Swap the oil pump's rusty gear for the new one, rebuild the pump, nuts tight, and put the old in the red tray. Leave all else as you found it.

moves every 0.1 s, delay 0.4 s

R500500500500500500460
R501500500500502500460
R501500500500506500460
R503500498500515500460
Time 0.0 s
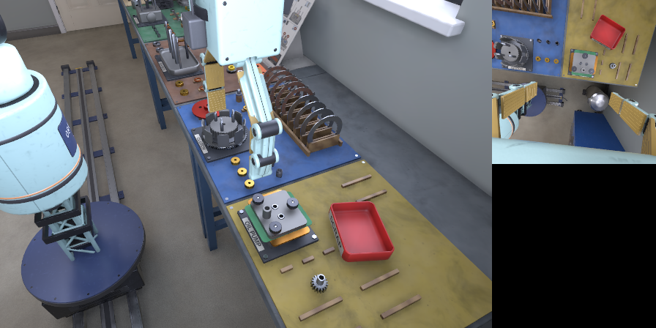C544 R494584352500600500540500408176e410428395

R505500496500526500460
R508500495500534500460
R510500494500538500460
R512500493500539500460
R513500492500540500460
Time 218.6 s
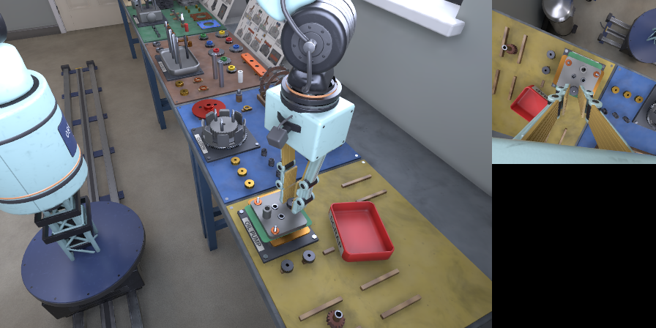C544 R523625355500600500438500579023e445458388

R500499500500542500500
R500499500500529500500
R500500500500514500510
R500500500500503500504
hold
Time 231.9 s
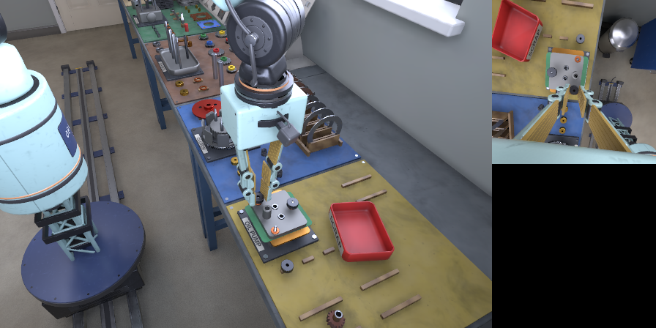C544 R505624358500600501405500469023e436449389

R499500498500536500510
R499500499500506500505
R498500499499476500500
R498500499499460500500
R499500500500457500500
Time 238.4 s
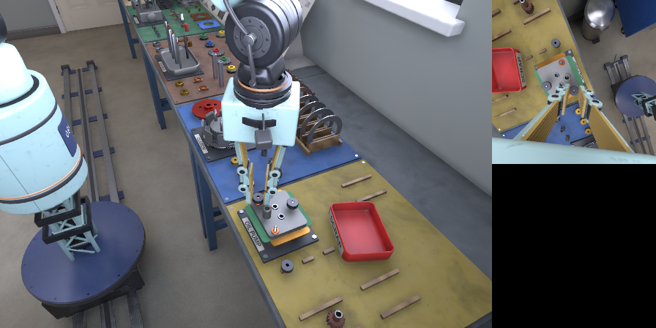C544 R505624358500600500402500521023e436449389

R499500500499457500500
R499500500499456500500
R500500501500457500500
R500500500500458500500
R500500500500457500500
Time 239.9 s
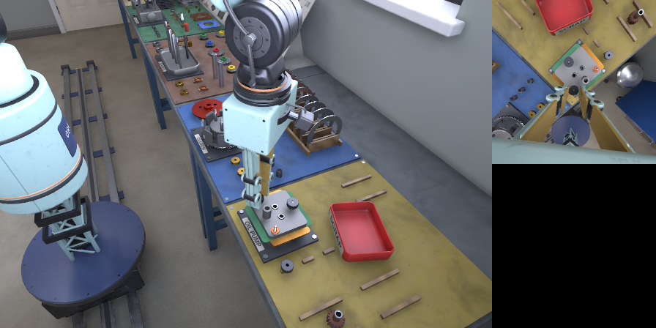C544 R505624358500600500461500408029e436449389

R501500499500543500500
R500500499500544500500
R500500499500544500500
R500500499499543500500
R500500499500543500500
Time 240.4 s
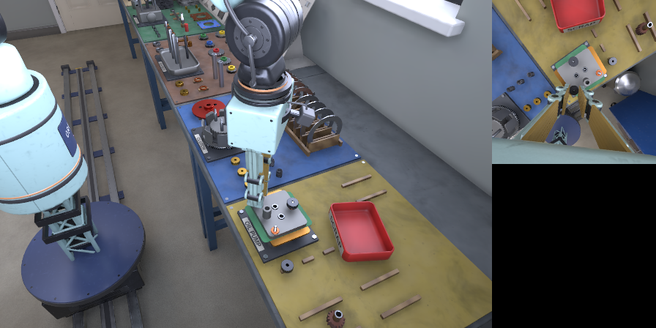C544 R505624358500600501462500408024e436449389

R500500499500543500500
R500500498500543500500
R500500498499543501500
R500500498499543500500
R499500499500543500500
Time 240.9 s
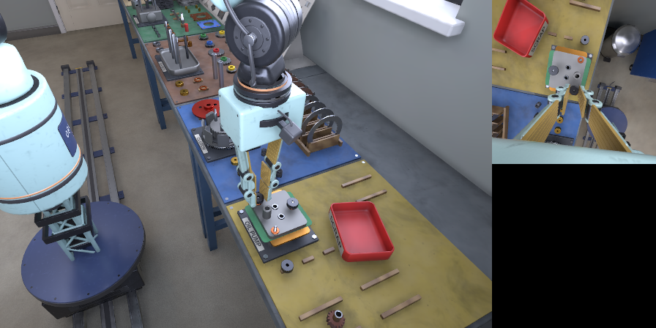C544 R505624358500600500408500460023e436449389

R499500499500544500500
R499500499500525500510
R499500499499493500505
R498500499499467500500
R500500500500458501500
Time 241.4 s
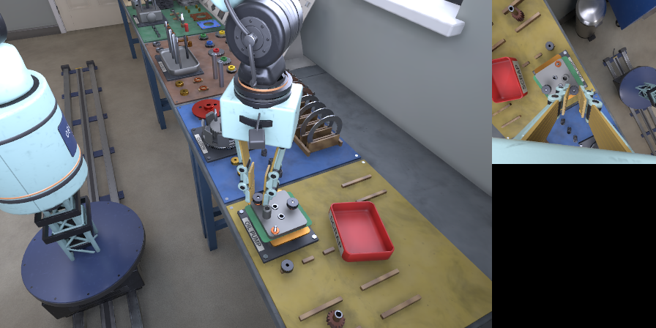C544 R505624358500600500406500534023e436449389

R500500501500457501500
R500500501500457500500
R500500500500457500500
R500500499500458500500
R500501500500458500500
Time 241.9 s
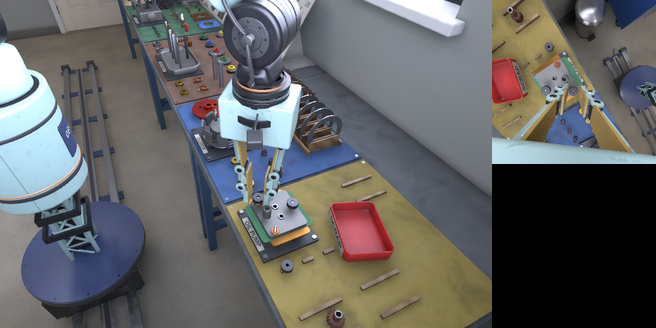C544 R505624358500600500402500521029e436449389

R500500500500458500500
R500499500500457500500
R500500500500457500500
R500500500500458500500
R500500500500458500500
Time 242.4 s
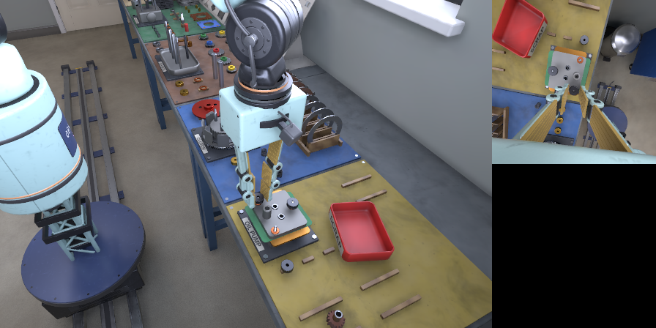C544 R505625358500600500415500447029e436449389

R500500500500463500492
R500500500500491500500
R501500500500523500500
R501500499500540500500
R500500499500543500500
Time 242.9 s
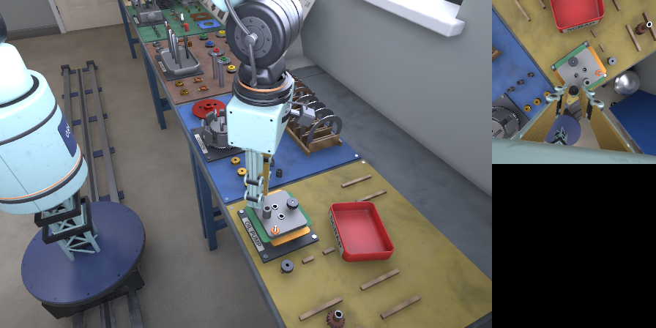C544 R505624358500600500476500403029e436449389

R500500499500543500494
R500500499500543500500
R500500499500543500500
R500500499500543500500
R500500499499542500500
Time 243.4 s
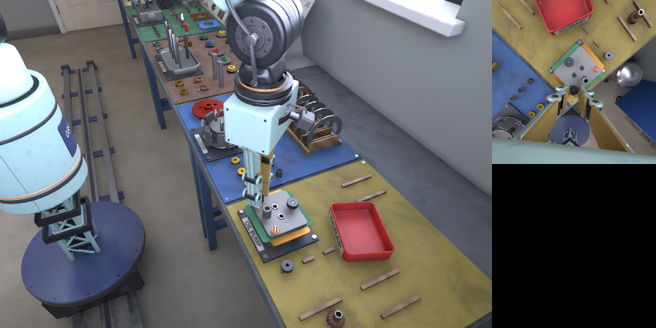C544 R505624358499600500448500415024e436449389

R500500499499542500500
R500500499500543500500
R499500498500543500500
R499500498500543500500
R499500499499543500500
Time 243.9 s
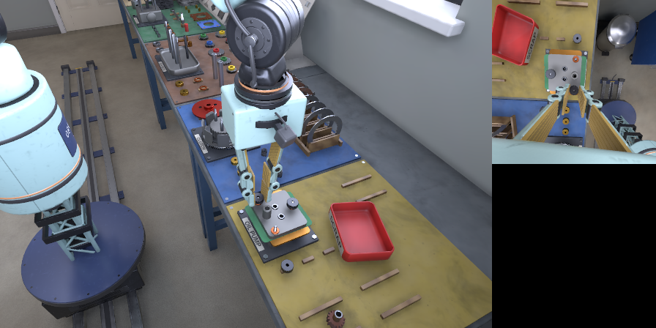C544 R505624358500600501403500475024e436449389

R499500499499524500510
R499500500500492500505
R499500500500467500500
R499500500500458500500
R500500501500456500500
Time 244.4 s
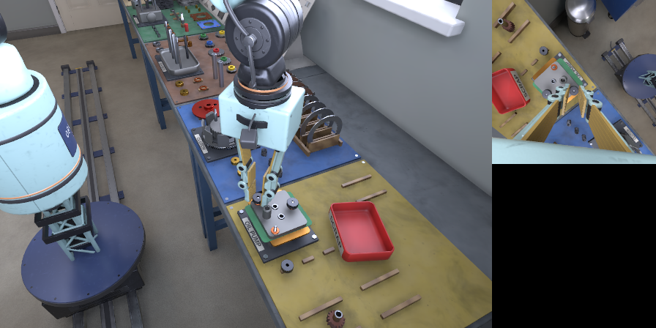C544 R505624358500600501413500549023e436449389

R500500500500457500500
R500500500500457500500
R500500500500457500500
R500500500500458500500
R500500500500458500500
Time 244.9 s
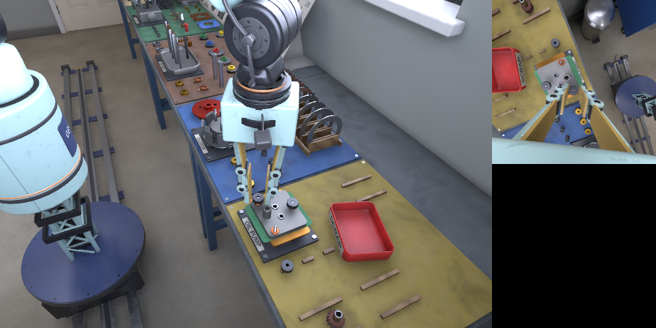C544 R505624358500600501400500505029e436449389

R500500500499458500500
R500500500499457500500
R500500500500457500500
R500500500500458500500
R500500500500461500500
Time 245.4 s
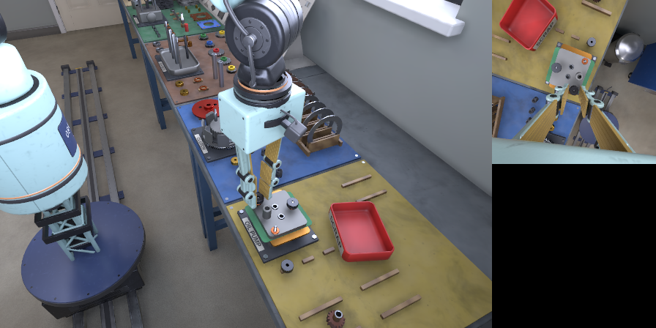C544 R505624358500600501424500435029e436449389

R500500500500475500500
R500500500500490500500
hold
hold
R500500499500517500492
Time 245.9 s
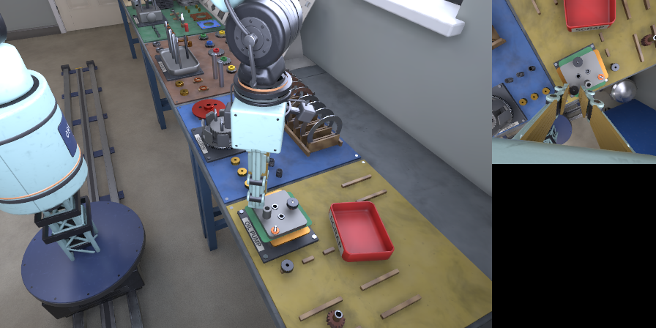C544 R505624358500600500489500401029e436449389

R500500499500534500500
R500500499500543500500
R500500500500543500500
R500500499500543500494
R500500499500543500500
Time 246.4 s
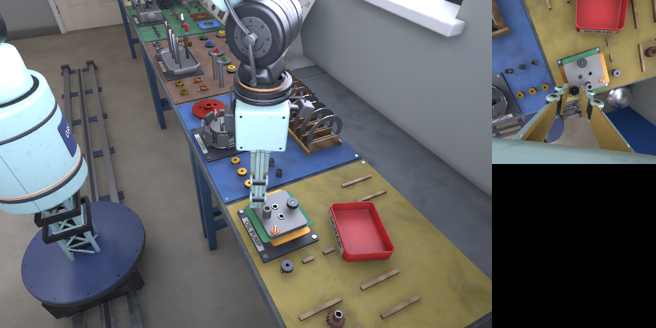C544 R505624358500600500491500400029e436449389

R500500499500543500500
R500500499500542500500
R500500499500542500500
R500500499500542500500
R500500498500543500500
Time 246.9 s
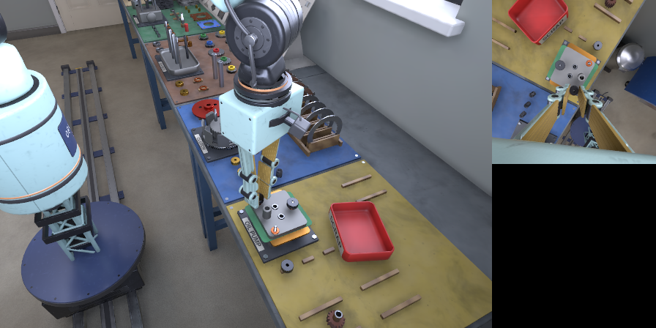C544 R505624358500600500424500435024e436449389

R499500498500543500500
R499500498500542500500
R499500499500542500500
R499500500499524500510
R499500500499492500505
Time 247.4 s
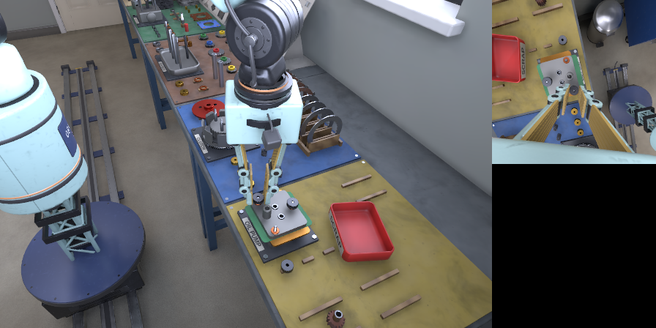C544 R505625358500600501400500506024e436449389

R499500501500467500500
R499500501500458501500
R500500500500457500500
R501500500500457500500
R500500500500457500500
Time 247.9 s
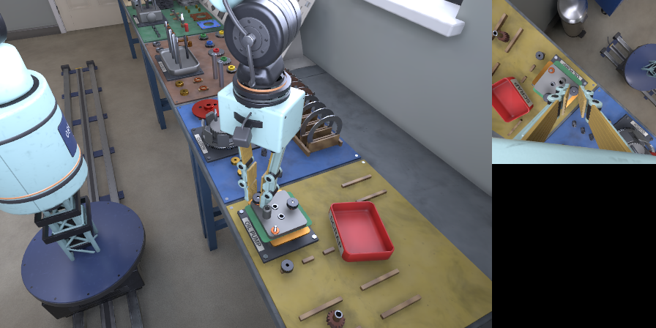C544 R505625358501600500413501549026e436449389

R500500501500457500500
R500500500500457500500
R500499499500458500500
R500500500500458500500
R500500500500458500500
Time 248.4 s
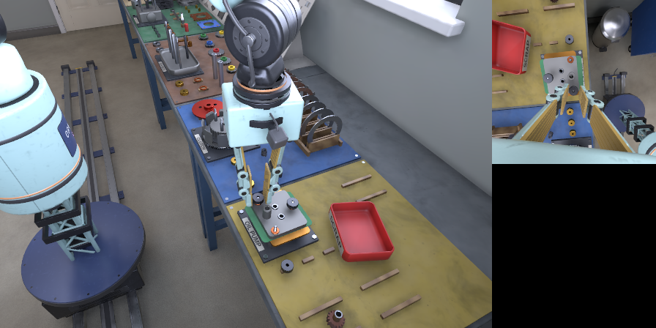C544 R505624358500600500403500475029e436449389

R500500500500458500500
R500500500500458500500
R500500500500463500492
R500500500500491500500
R500500499500522500500
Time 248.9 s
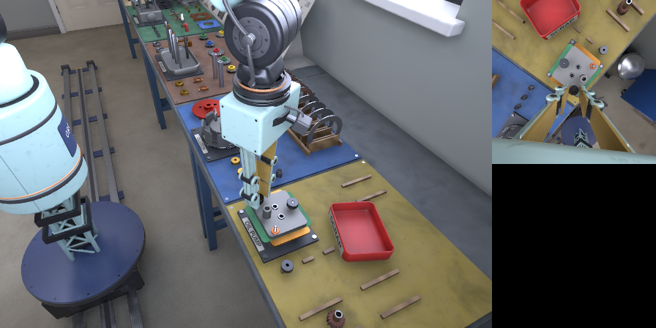C544 R505624358500600500447500415029e436449389

R500500499500540500500
R500500499500544501494
R500500499500543501500
R500500499500543500500
R500500499499543499500
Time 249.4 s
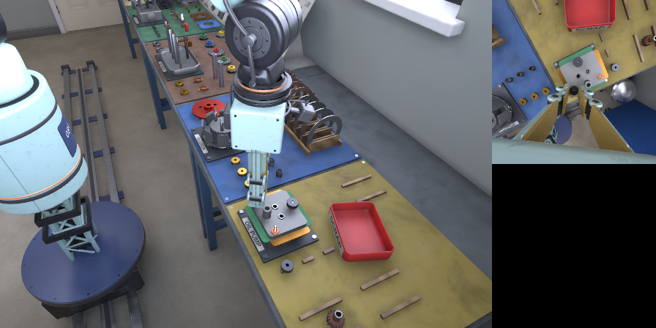C544 R505624358500600500476500403024e436449389

R500500499499543500500
R500500499500542500500
R500500499501543500500
R499500499500543500500
R499500499499543500500
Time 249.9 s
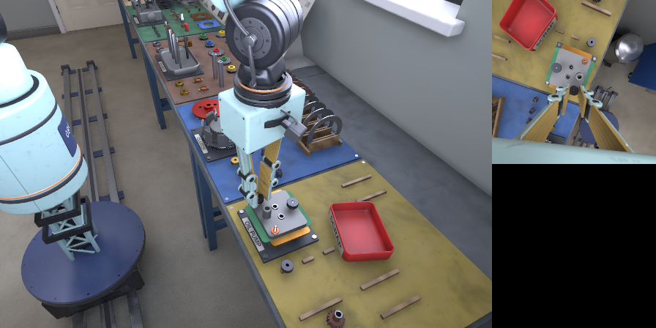C544 R505624358500600500415500447023e436449389

R499500499499542500500
R499500499500542500500
R499500499501525500510
R499500499500492501505
R499500500500467501500
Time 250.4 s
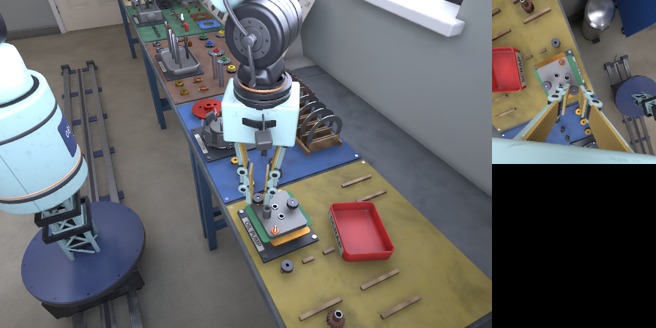C544 R505625358500600500402500521023e436449389

R499500500499457500500
R499500500500456500500
R499500500500456500500
R499500500500457501500
R499500500499457500500
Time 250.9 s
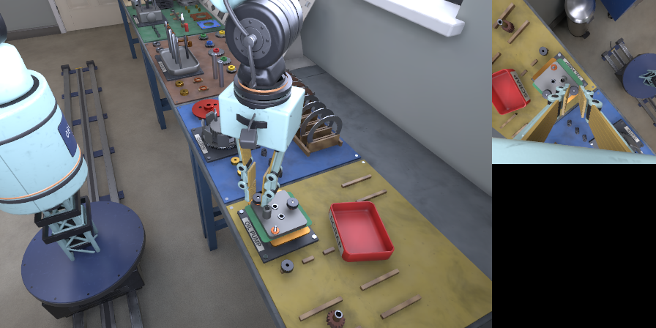C544 R505625358500600500407500536023e436449389

R500500500500457500500
R500500500500458500500
R500500500500458500500
R500500500500458500500
R500500500500458500500
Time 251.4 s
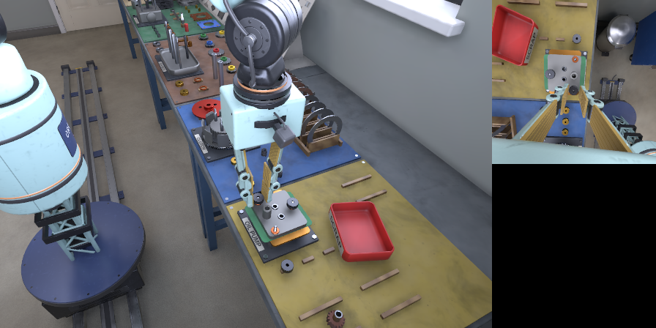C544 R505625358500600500408500460029e436449389

R501500500500458500500
R500500500500463500492
R500500500500491500500
R500500499500522500500
R501500499500540500500
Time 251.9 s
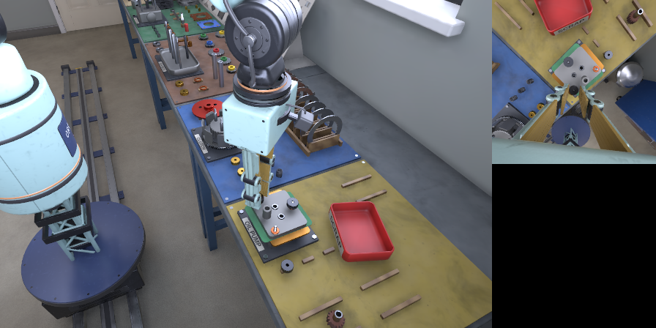C544 R505624358500600500461500408029e436449389

R500500499500543500500
R500500499500543500500
R500500499500543500494
R500500499500543500500
R500500499500543500500
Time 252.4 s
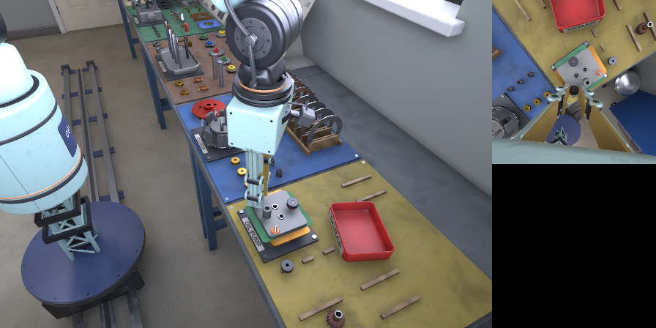C544 R505625358500600500461500408024e436449389

R500500499500543500500
R500500499499543500500
R500500498499543500500
R500500498500543500500
R499500498501543500500
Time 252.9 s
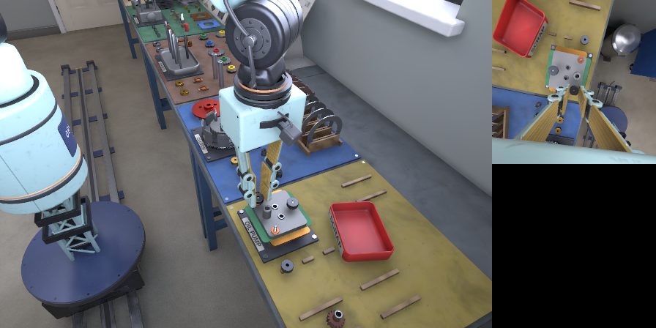C544 R505625358500600501408500460024e436449389

R499500499500543500500
R499500499499525501510
R499500499499492501504
R498500500500467500500
R499500500500458500500
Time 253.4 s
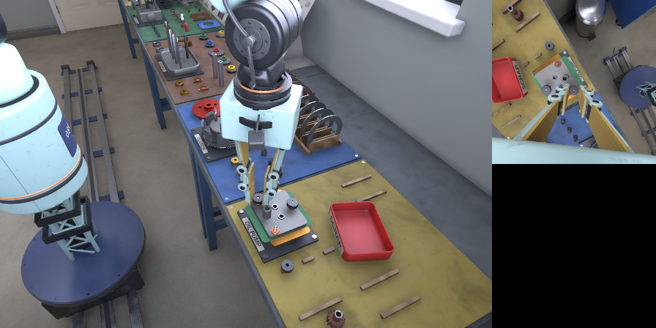C544 R505625358501600501406500535024e436449388

R500500500500457500500
R500500500500457500500
R500500500500457500500
R500500500500458500500
R500501500500458500500
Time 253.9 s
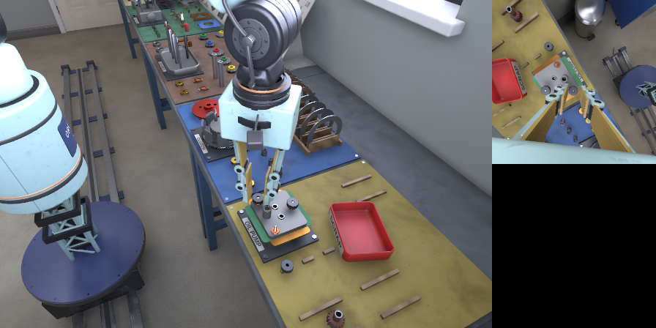C544 R505625358500600501402500521028e436449388

R500500500500458500500
R500500500500457500500
R500500500500457500500
R500500500500458500500
R500500500500458500500
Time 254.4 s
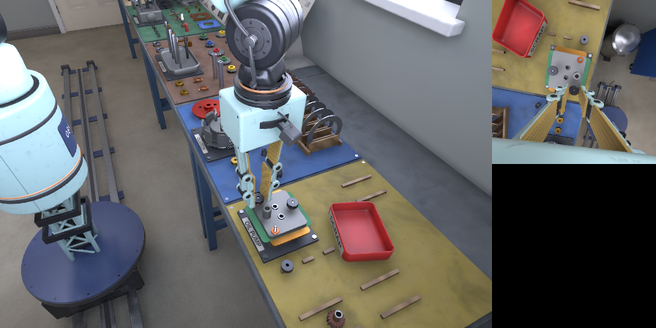C544 R505625358500600501415500447028e436449389

R500500500500461500500
R500500500500475500500
R500500500500490500500
hold
hold
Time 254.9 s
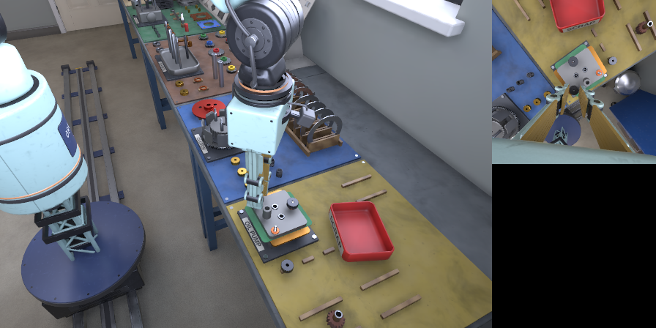C544 R505625358499600500476500403028e437449389

R500500500500518500492
R501500499500534499500
R501500499500543499500
R500500500500543500500
R500499499500543500500
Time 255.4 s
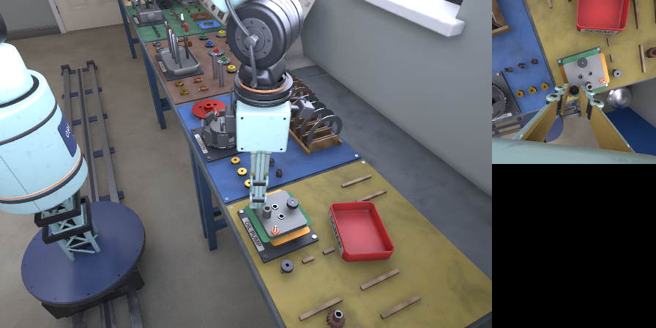C544 R505625358499600500498500400028e437449389

R500499499500542500500
R500499499500542500495
R500499499500543500500
R500499499500543500500
R499499499500542500500
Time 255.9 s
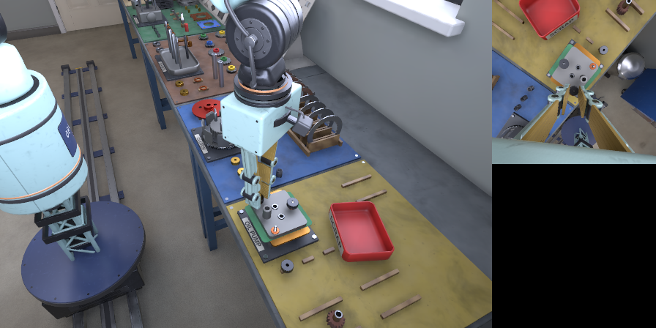C544 R505625358500600500435500424024e436449389

R499499499500542500500
R499499499500542500500
R499499499500543500500
R499499499500543501500
R499499499500524501510
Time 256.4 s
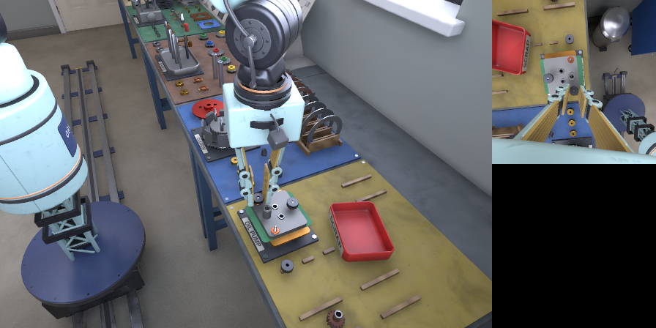C544 R505625358500600500400500490023e436449389

R499499500500491500505
R499500500499467500500
R499500501499458500500
R500501501500457500500
R500499500500457500500
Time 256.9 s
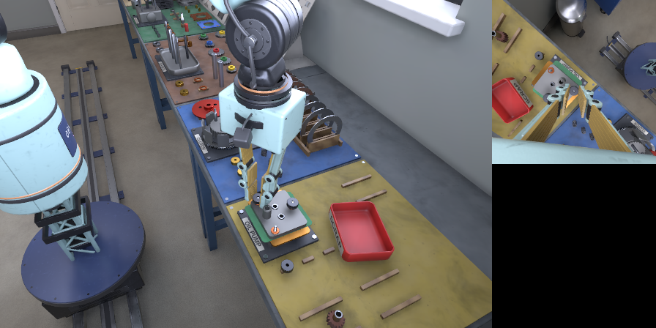C544 R505625358500600500417500555023e436449389

R500500500500457500500
R500500500500457500500
R500500500500458500500
R500500500500458500500
R500500500500458500500
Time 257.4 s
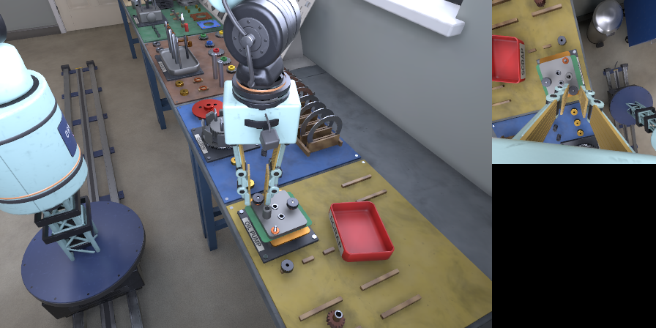C544 R505625358500600500400500490029e436449389

R500500500500457500500
R500500500500458500500
R500500500500458500500
R500500499500463500492
R500500499500491500500
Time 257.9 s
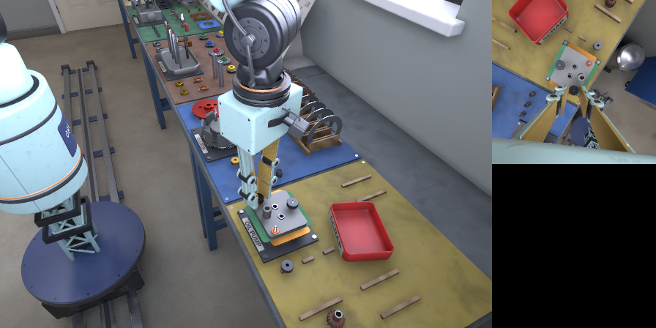C544 R505625358500600500435500424029e436449389

R500500499500523500500
R500500500500540500500
R501500499500543500494
R501500499500543500500
R500500499500543500500
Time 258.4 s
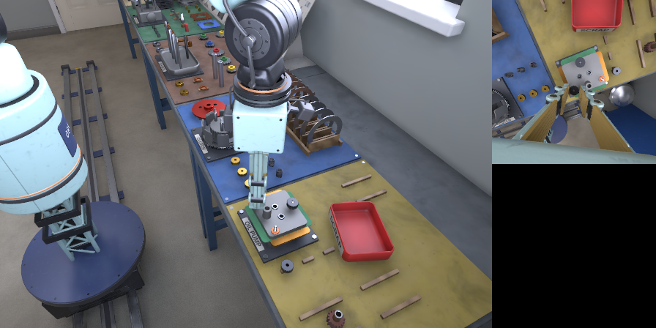C544 R505625358500600501488501401027e436449388

R500500499500543500500
R500500499500543500500
R500500499500543501500
R500500499500543501500
R500500499500542500500
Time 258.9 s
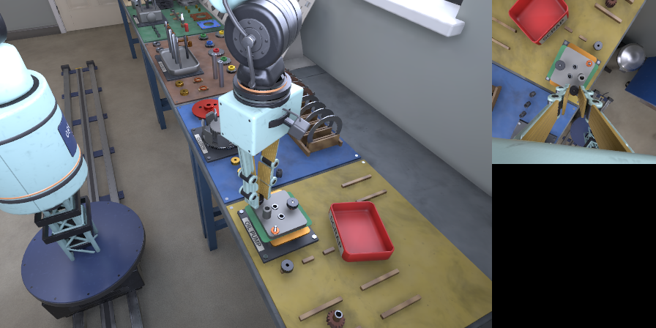C544 R505625358500600500424501435023e436449389

R499500499499542500500
R499500499499543500500
R499500499500543500500
R499500499500524500510
R499500499500492500505
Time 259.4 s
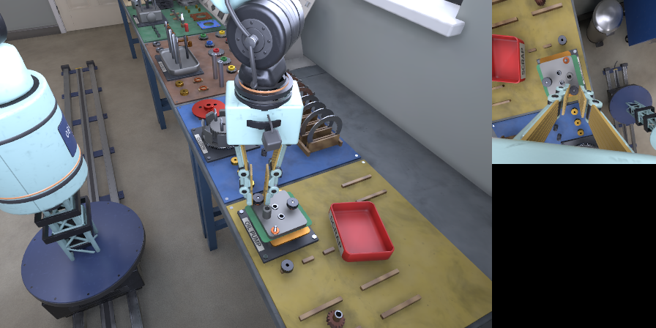C544 R505625358500600501400500506023e436449388

R499500500499467500500
R499500500500457500500
R500500501500456500500
R500500500500457500500
R500500500500458500500
